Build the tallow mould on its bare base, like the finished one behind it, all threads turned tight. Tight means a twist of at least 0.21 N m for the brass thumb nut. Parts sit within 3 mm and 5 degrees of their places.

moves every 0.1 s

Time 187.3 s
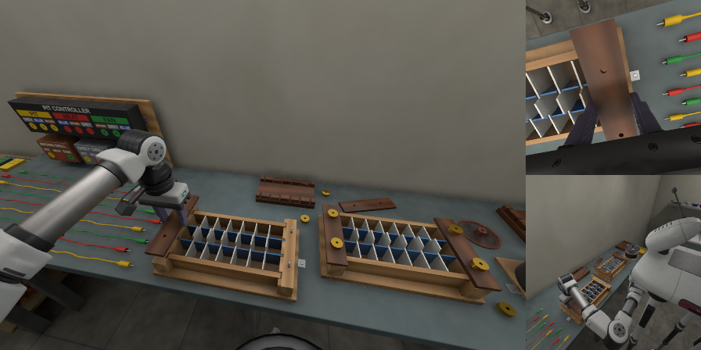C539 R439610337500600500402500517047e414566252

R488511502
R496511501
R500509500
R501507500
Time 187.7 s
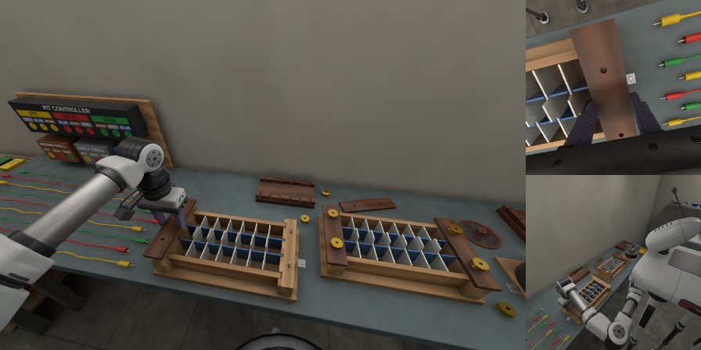C539 R437614338500600500402500517047e413568252

R500507500
R500507500
R500508500
R500508500
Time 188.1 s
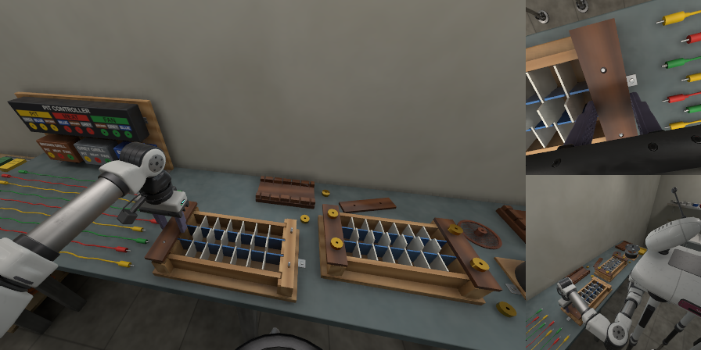C539 R437617338500600500402500517047e413570252

hold
hold
hold
R500502500
R500504500
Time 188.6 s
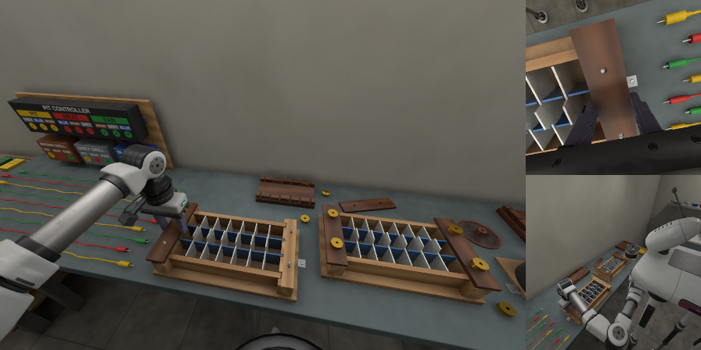C539 R437618338500600500402500517047e413571252

R500504500
hold
hold
R500501500500500500513
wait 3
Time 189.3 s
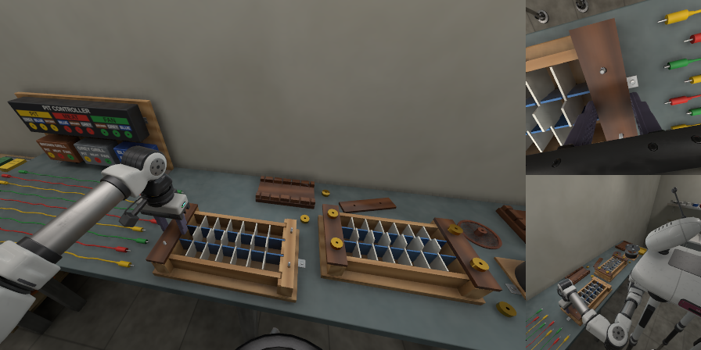C539 R437619338500600500402500517049e413571252

hold
hold
hold
hold
R500489500
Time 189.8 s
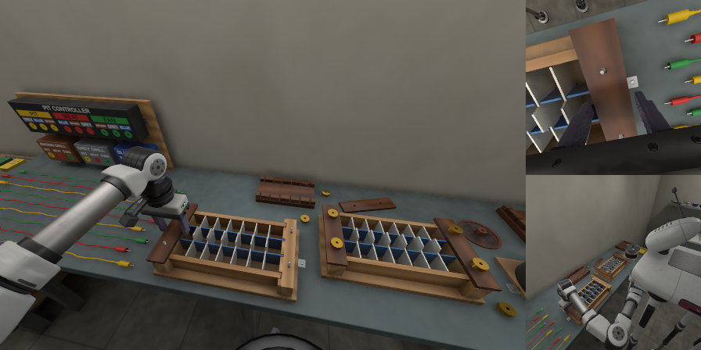C539 R437619338500600500402500517060e413571252

R501478500
R507468502500501500500
R516466504500503500500e505472509
R532477508500508500500e507469516
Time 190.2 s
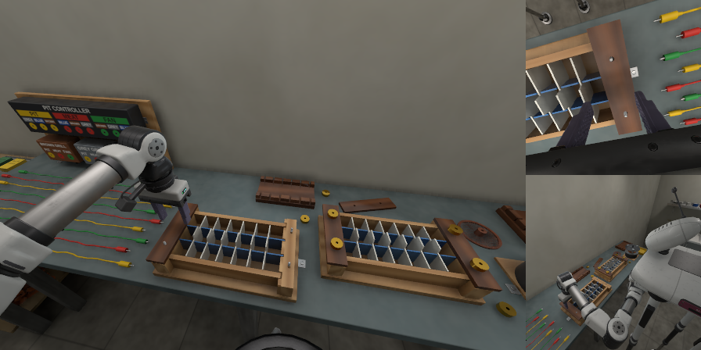C539 R442606339500600500402500520060e414564253

R547492512499511500500
R555501513499513500500
R556502514500513500500
R556501513500513500500
